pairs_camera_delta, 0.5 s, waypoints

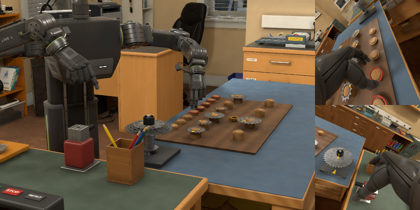R -211 -60 1428, 18 86 48, 80 15 -57, 61, tips 12 -11 103, 12 89 104, 5 37 62, -8 34 55, -18 33 50. L 143 -4 1953, 0 97 26, 4 -26 97, 52, tips 13 -7 104, 20 -72 105, 5 -72 105, -8 -34 55, -18 -33 50. Base. Camera 557, -1 -97 -26

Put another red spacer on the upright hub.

R: position x=-2 y=-1 z=-1 rotation rx=+0.0 ry=+0.2 rz=+0.1 grip=-1 thumb thumb_x=+0 thumb_y=+0 thumb_z=+0 index index_x=+0 index_y=-1 index_z=+1 middle middle_x=+0 middle_y=+0 middle_z=+0 ring ring_x=+0 ring_y=+0 ring_z=+0 little little_x=+1 little_y=+1 little_z=+0 | L: position x=+1 y=+25 z=+10 rotation rx=+0.3 ry=+0.4 rz=-0.2 grip=+1 index index_x=+0 index_y=+0 index_z=+0 middle middle_x=+0 middle_y=+0 middle_z=+0 ring ring_x=+0 ring_y=+0 ring_z=+0 little little_x=+0 little_y=+0 little_z=+0 | base forward=+0 left=+0 turn_left=+0.0
